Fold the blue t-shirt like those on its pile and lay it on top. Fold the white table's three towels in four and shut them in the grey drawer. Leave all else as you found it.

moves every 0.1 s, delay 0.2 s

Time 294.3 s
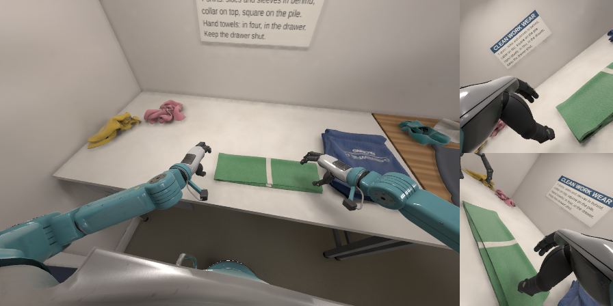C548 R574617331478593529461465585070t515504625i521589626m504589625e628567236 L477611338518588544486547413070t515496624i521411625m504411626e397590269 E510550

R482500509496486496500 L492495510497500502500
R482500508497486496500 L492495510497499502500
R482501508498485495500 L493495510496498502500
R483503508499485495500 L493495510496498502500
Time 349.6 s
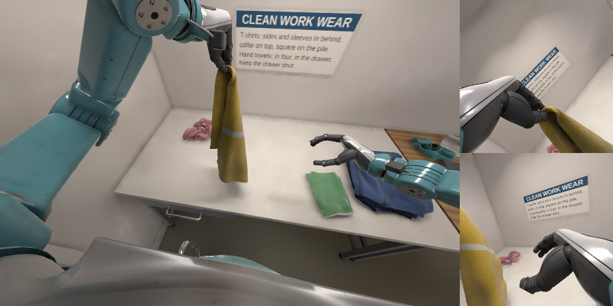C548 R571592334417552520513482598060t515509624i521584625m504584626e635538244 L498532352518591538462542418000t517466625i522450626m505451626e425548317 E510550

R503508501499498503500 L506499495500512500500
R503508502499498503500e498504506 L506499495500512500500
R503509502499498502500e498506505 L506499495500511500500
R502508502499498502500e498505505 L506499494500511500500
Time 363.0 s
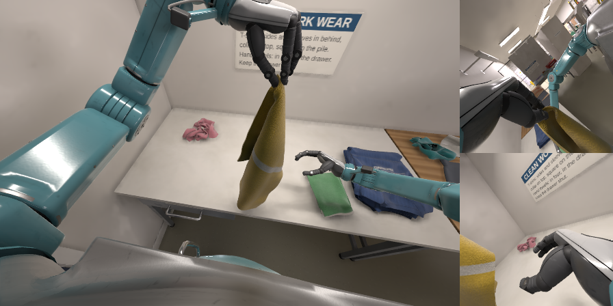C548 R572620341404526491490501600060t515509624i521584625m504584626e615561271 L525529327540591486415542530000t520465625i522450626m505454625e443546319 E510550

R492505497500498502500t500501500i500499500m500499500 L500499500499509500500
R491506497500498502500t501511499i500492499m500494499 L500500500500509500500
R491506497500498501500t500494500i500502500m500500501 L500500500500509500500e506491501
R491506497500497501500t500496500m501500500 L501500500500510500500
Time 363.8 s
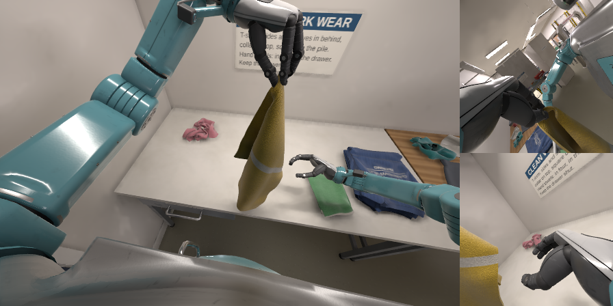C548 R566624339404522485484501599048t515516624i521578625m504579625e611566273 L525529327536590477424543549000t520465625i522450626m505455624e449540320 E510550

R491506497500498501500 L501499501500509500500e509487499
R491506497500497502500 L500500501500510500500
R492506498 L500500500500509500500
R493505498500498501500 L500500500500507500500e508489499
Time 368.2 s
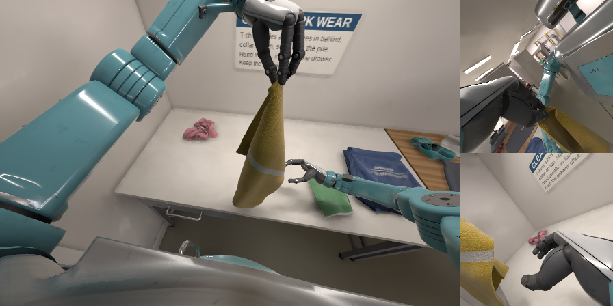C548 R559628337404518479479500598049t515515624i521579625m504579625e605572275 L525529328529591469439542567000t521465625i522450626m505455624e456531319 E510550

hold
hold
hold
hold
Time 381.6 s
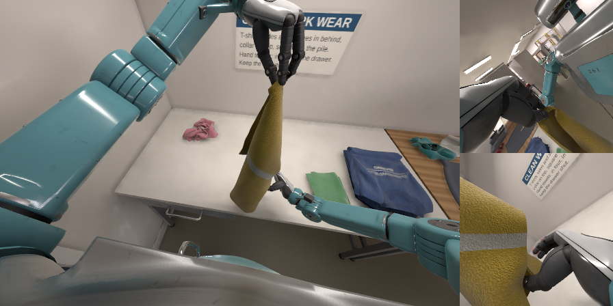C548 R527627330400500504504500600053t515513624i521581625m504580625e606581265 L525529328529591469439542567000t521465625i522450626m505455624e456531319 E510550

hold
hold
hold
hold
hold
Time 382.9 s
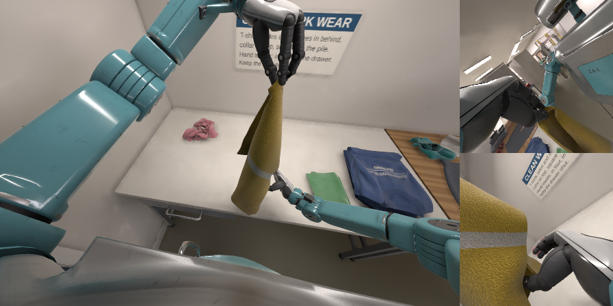C548 R527627330400500504504500600053t515513624i521581625m504580625e606581265 L525529328529591469439542567000t521465625i522450626m505455624e456531319 E510550

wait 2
Rt500504500i500496500m500496500
Rt500510500i500490500m500491500
R499500501t500512500i500488500m500488500
Rt500511500i500489500m500489500
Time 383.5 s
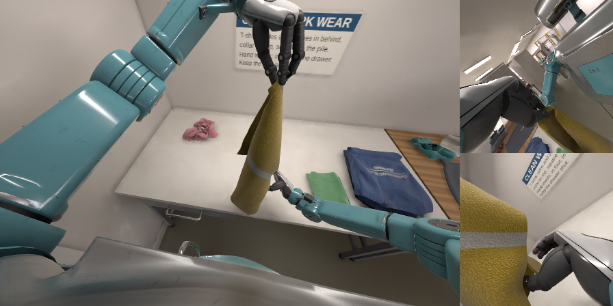C548 R527627330400500504504500600052t515513624i521580625m504580625e606581265 L525529328529591469439542567000t521465625i522450626m505455624e456531319 E510550

Rt500505500i500497500m500499500
Rt501517495i500489497m500495498
Rt503530489i499481493m500490496
Rt503529488i499480493
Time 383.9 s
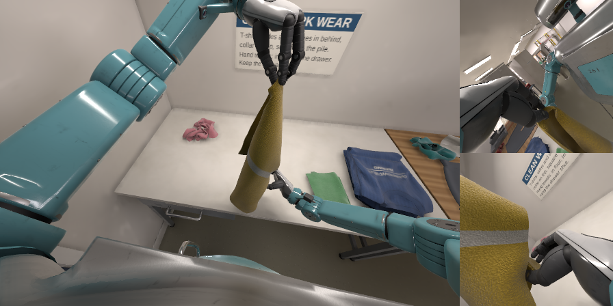C548 R527627330400500504504500600028t515526624i521568625m504569625e606581265 L525529328529591469439542567000t521465625i522450626m505455624e456531319 E510550

Rt502517494i500489497m500492498
Rt501507498i500493498m500497500
R499500501t501501501i500495500m500500502
R498500501t500497502i500497500
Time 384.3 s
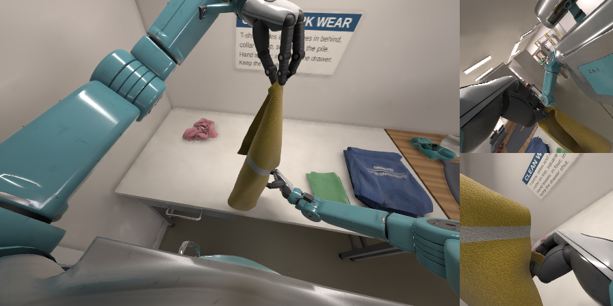C548 R527627330400500504504500600000t516544619i520558622m504559622e606581265 L525529328529591469439542567000t521465625i522449626m505455624e456531319 E510550

R498500501t500495503i500498501m500501502
R498500501t500495503i500499500
Rt500495502
R499500501i500500501
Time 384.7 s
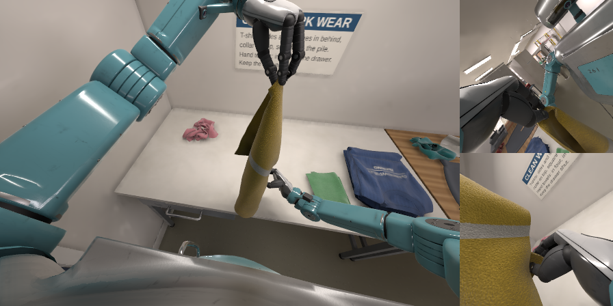C548 R526627331400500504504500600002t515541621i521558624m504559624e606581266 L525529328529591469439542567000t521465625i522449626m505455624e456531319 E510550

R499500501t500497501i500501501
Rt500497501i500501501m500500501
Ri500501500
hold
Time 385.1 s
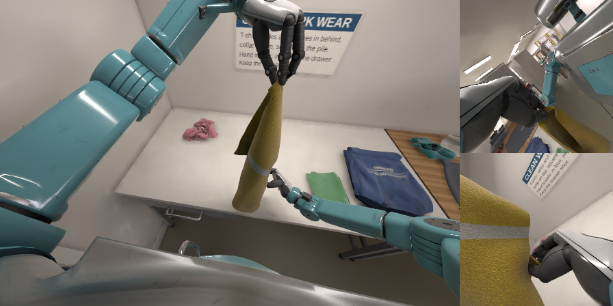C548 R526627331400500504504500600007t515536623i521558625m504559624e605581266 L525529328529591469439542567000t521465625i522449626m505455624e456531319 E510550

hold
hold
hold
hold
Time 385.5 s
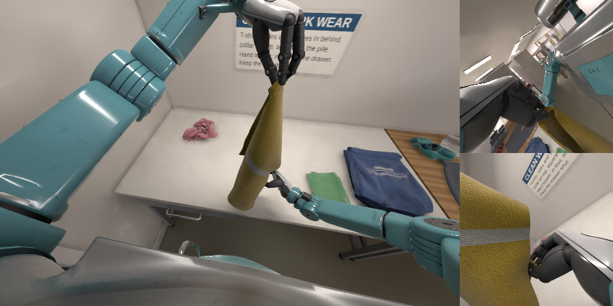C548 R526627331400500504504500600009t515535624i521559625m504559625e605581266 L525529328529591469439542567000t521465625i522449626m505455624e456531319 E510550

hold
hold
hold
hold
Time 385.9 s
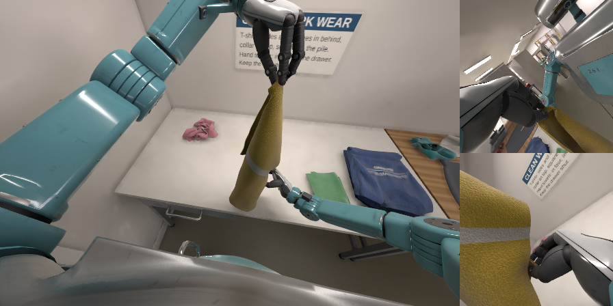C548 R526627331400500504504500600009t515535624i521559625m504559625e605581266 L525529328529591469439542567000t521465625i522449626m505455624e456531319 E510550

hold
Rt500499501
hold
hold
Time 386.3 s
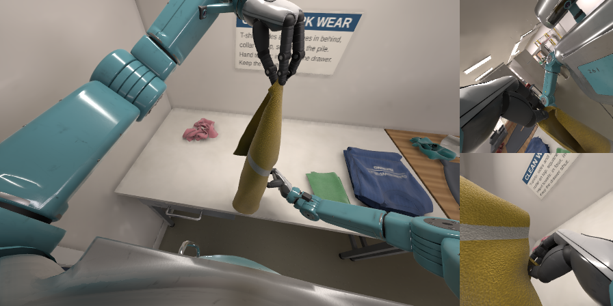C548 R526627331400500504504500600010t515535624i521559625m504559625e605581266 L525529328529591469439542567000t521465625i522449626m505455624e456531319 E510550

Rt500495500i500506500m500505500
Rt500494500i500508501m500507500
hold
Ri500503500
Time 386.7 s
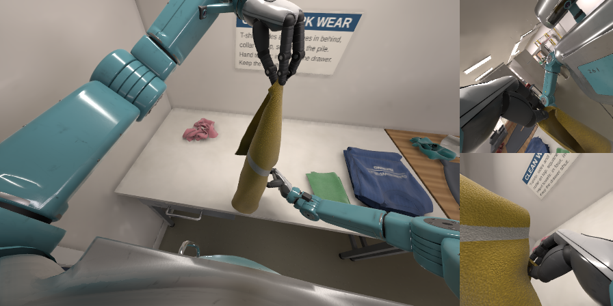C548 R526627331400500504504500600015t515532625i521561625m504561625e605581266 L525529328529591469439542567000t521465625i522449626m505455624e456531319 E510550

hold
hold
hold
hold
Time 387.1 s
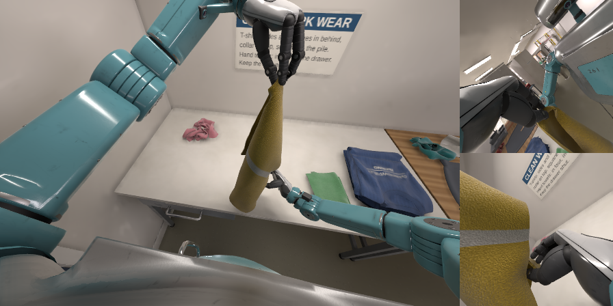C548 R526627331400500504504500600023t515528625i521566625m504566625e605581266 L525529328529591469439542567000t521465625i522449626m505455624e456531319 E510550

hold
hold
hold
hold
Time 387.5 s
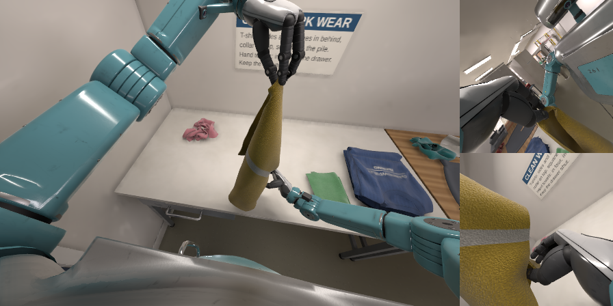C548 R526627331400500504504500600023t515528625i521566625m504566625e605581266 L525529328529591469439542567000t521465625i522449626m505455624e456531319 E510550

hold
hold
hold
hold
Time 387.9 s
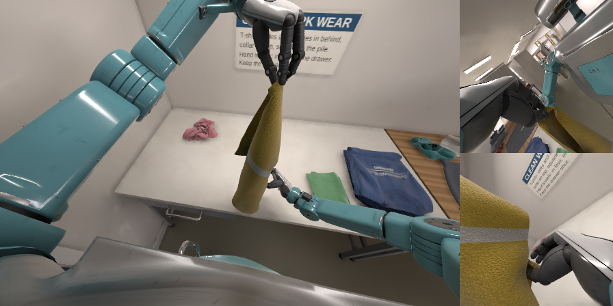C548 R526627331400500504504500600023t515528625i521566625m504566625e605581266 L525529328529591469439542567000t521465625i522449626m505455624e456531319 E510550

hold
hold
hold
hold
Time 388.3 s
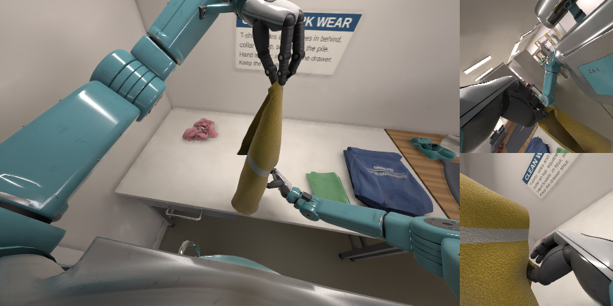C548 R526627331400500504504500600023t515528625i521566625m504566625e605581266 L525529328529591469439542567000t521465625i522449626m505455624e456531319 E510550

hold
hold
hold
hold
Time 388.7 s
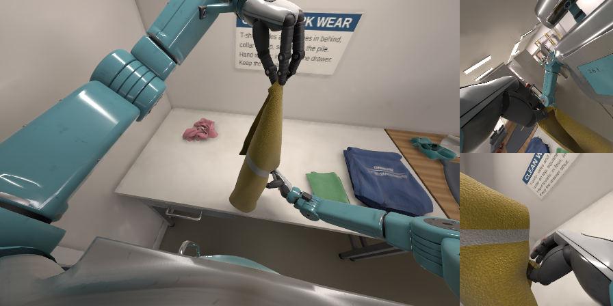C548 R526627331400500504504500600023t515528625i521566625m504566625e605581266 L525529328529591469439542567000t521465625i522449626m505455624e456531319 E510550

hold
hold
hold
hold
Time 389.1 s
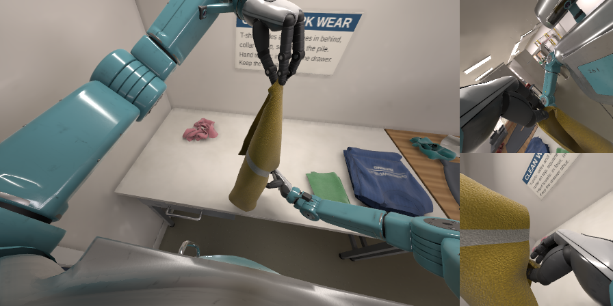C548 R526627331400500504504500600023t515528625i521566625m504566625e605581266 L525529328529591469439542567000t521465625i522449626m505455624e456531319 E510550

hold
hold
hold
hold
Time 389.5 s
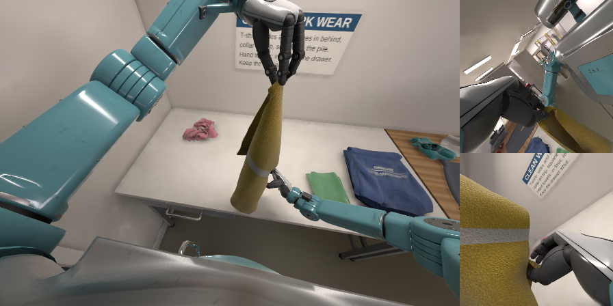C548 R526627331400500504504500600023t515528625i521566625m504566625e605581266 L525529328529591469439542567000t521465625i522449626m505455624e456531319 E510550

hold
hold
hold
hold
hold
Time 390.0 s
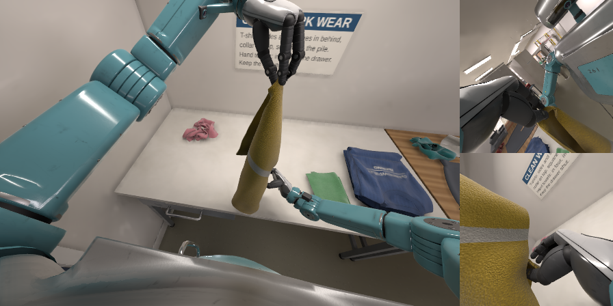C548 R526627331400500504504500600023t515528625i521566625m504566625e605581266 L525529328529591469439542567000t521465625i522449626m505455624e456531319 E510550

Rt500505500i500497500m500496500
Rt500506500i500496500m500495500
Rt500506500m500495500
Rt500505500i500496500m500495500
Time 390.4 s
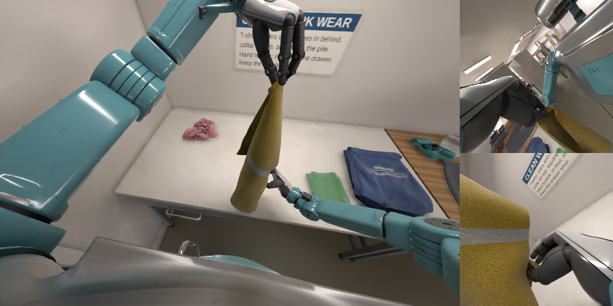C548 R526627331400500504504500600020t515530625i521565625m504565625e605581266 L525529328529591469439542567000t521465625i522449626m505455624e456531319 E510550

Rt500505500i500496500m500495500
Rt500505500i500496500m500495500
Rt500505500i500496500m500495500
Rt500505500i500496500m500495500
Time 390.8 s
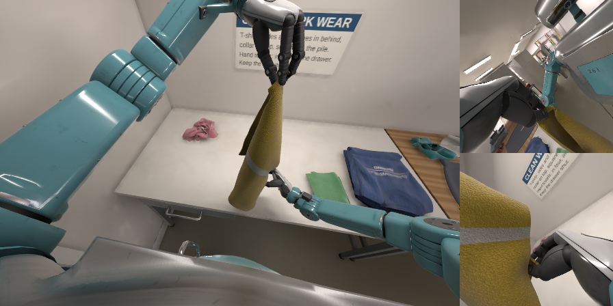C548 R526627331400500504504500600010t515535625i521561625m504559625e605581266 L525529328529591469439542567000t521465625i522449626m505455624e456531319 E510550

Rt500505500i500495500m500494500
Rt500506500i500495500m500494500
Rt500507499i500494500m500493499
Rt500503499i500493499m500493499
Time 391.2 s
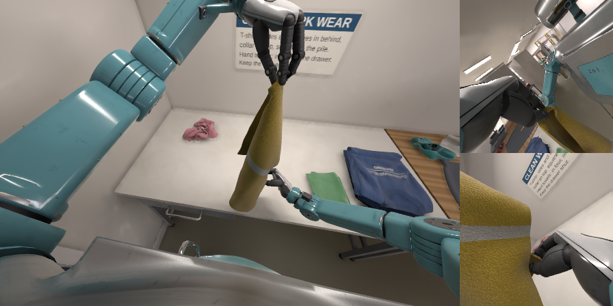C548 R526627331400500504504500600001t515539625i521557626m504554626e605581266 L525529328529591469439542567000t521465625i522449626m505455624e456531319 E510550

Ri500492498
Rt501514496i499491497m501494497
Rt502530488i498483492m502491494
Rt505542479i497475487m502487491
